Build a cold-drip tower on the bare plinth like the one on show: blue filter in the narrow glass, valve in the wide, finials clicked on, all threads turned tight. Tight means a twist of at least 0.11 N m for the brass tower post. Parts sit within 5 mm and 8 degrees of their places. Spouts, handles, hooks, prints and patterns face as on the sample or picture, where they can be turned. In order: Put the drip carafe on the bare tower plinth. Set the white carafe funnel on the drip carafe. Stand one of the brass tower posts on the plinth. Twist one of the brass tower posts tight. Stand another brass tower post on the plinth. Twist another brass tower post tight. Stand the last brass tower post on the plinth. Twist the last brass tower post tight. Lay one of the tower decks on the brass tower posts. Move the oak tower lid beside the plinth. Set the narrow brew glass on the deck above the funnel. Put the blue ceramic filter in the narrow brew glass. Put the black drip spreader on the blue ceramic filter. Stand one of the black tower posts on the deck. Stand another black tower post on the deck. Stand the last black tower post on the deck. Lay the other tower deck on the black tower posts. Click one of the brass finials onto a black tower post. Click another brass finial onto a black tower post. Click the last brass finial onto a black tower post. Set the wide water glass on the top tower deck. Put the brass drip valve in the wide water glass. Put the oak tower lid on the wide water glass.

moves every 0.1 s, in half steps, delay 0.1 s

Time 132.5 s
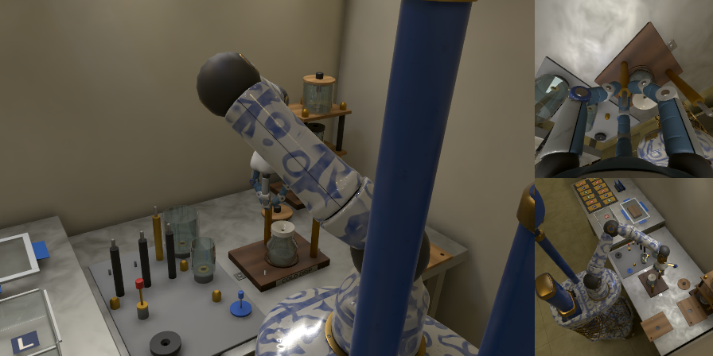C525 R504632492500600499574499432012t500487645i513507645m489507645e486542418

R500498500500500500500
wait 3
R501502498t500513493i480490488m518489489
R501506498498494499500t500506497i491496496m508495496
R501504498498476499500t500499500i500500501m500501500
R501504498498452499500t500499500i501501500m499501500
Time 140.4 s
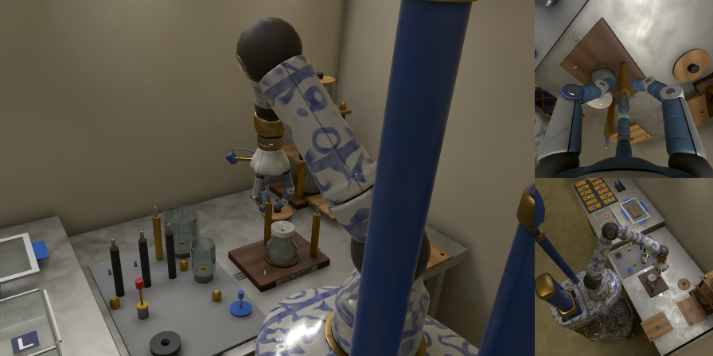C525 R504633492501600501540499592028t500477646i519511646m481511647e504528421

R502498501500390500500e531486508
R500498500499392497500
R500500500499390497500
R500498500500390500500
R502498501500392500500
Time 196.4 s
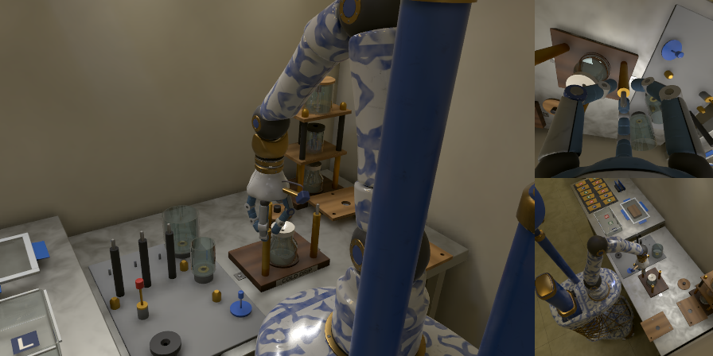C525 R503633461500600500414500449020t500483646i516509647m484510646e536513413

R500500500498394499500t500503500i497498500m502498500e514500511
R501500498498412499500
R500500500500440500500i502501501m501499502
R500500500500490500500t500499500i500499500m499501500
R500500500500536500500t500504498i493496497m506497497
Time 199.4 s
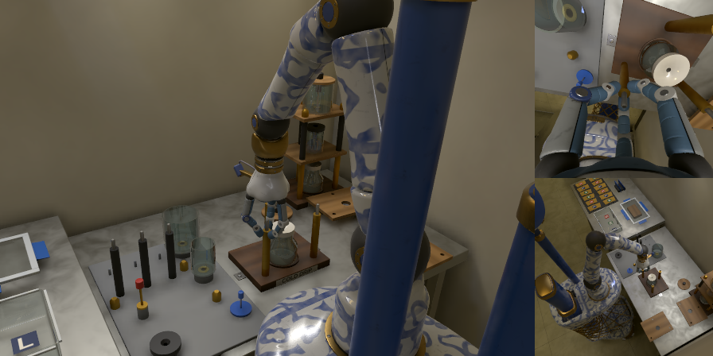C525 R503634461500600499596500527013t500486646i513507646m487507645e529513410

R500500500500514500500t500516491i478490485m518487487
R501500498500528500500t500517490i477489484m520487486
R501500498500534500500t500514493i480491488m517488489
R501498498500534500500t500515492i479491487m517488488
R501498498500534500500t500517490i476490484m519486486
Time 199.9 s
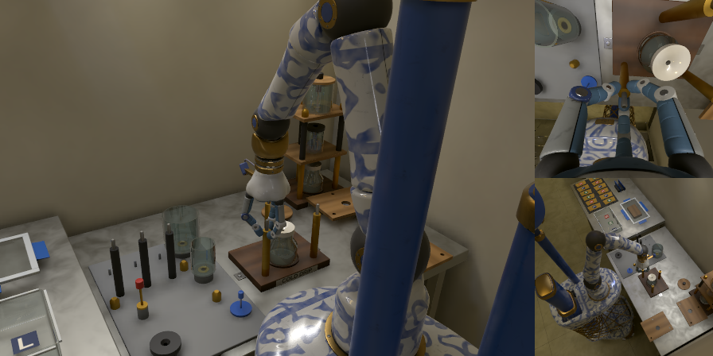C525 R503634461500600499600500504012t500486645i513506646m488508645e528513409

R500498500500534500500t500519489i473489482m522484484
R500498500500534500500t500520488i471489480m522483483
R500498500500536500500
R500498500500536500500i471490480
R500498500498534499500
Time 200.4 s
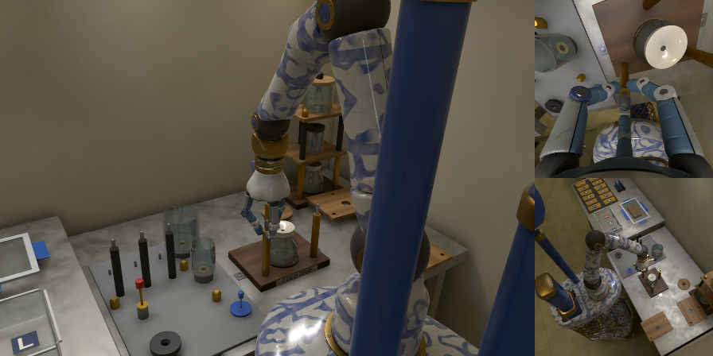C525 R503634461500600499596500472012t500487645i514504646m490508645e528513409

R500498500498534499500i470492480m520482483
R502498501500534500500
R502498501500526500500i469493480m518480483
R501498498500516500500
R501498498500512500500i468495480m517478483
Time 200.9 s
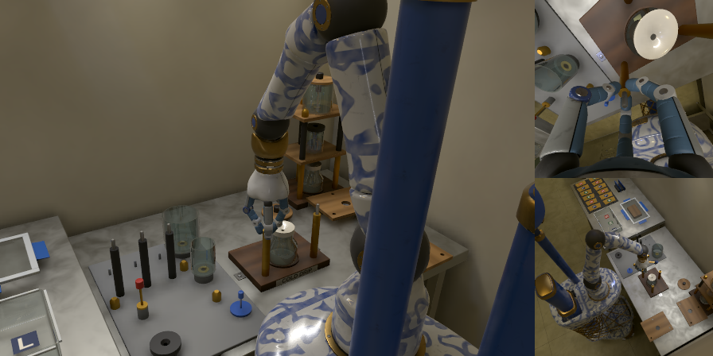C525 R503634461500600499586499449012t500487645i514503645m491510644e527514408

R501498498500512500500
R500498500500512500500
R502498501500512500500t501520488i467496479m517477483
R503498499500512500500
R501498498500512500500t501520488i467497479m516476483
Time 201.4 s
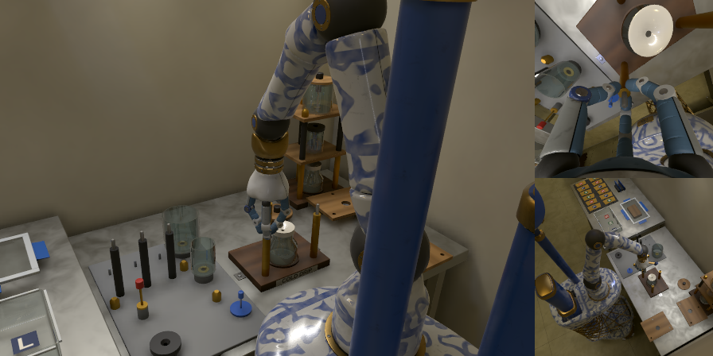C525 R503634461500600499580499440011t500487645i514503645m490509645e526514408

R501498498500512500500
R501498498500514500500
R500500500500498500500t501520489i466498480m516475483
Rt501520488m516474482
hold
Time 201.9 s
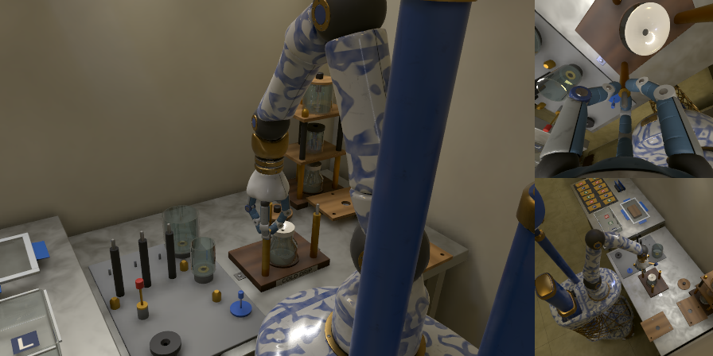C525 R503634461500600499579500438011t500487645i514503645m490509645e526514408

Rt501520488i466499479m516473482
Rt501520488
Rt501516491i471499484m514478486
R501498498500502500500t500506497i490498496m506493496
Rt500499500i501500500m499500500
Rt500499500i501501500m499500500
R500498500t500499500i501502500m498500500
R500480500t500499500i501502500m498501500
R502456501t500496500i503504500m495502500
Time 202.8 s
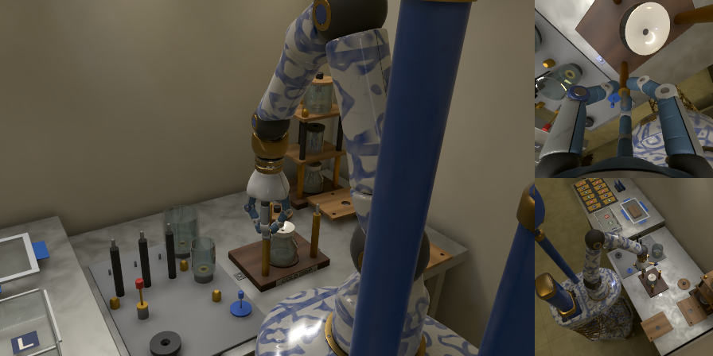C525 R503633461500600499578500438017t500484646i517504646m488510645e527513407

R511430505500494500500t500494500i503505500m494501501
R526416512500486500500t500497500i501504500m496500501
R556428524498472499500t500493501i504506501m493502501
R583452537499460497500t500489501i509507501m489505501
R595476545499452497500t500484501i513509501m485507501
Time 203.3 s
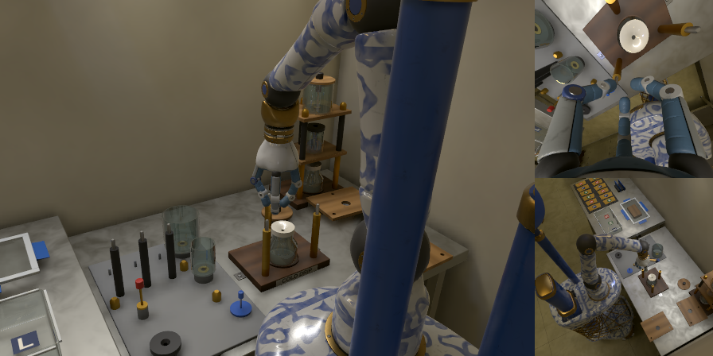C525 R512615464500600499587500450029t500477646i520510646m481512646e539510400

R601492546499450497500t500482500i516510500m483509500
R602506544499452497500t500481500i517510500m483509500
R599514545499452497500t500481500i517510500m483510500
R598522544499450497500t500482500i517510500m483510500
R598528544499450497500t500487500i513508500m487507500
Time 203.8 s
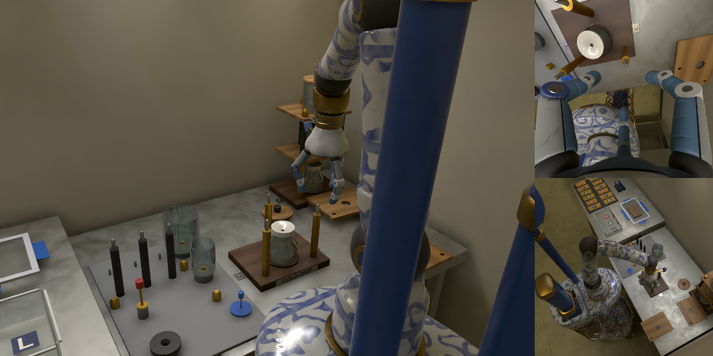C525 R539615477501600498600499494083t500449647i543524647m458525647e538512409

R596534543499450497500
R594542542501450498500
R588550540501450498500
R585556538499450497500
R577566535499450497500
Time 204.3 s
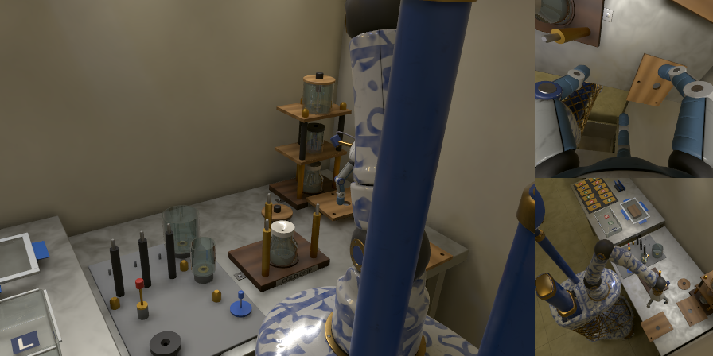C525 R564627488502600498592499540105t500440647i553530647m448530647e541519428

R569576530501452498500
R556582524500456500500
R540584519500462500500
R521572511501478498500
R506550506501492498500
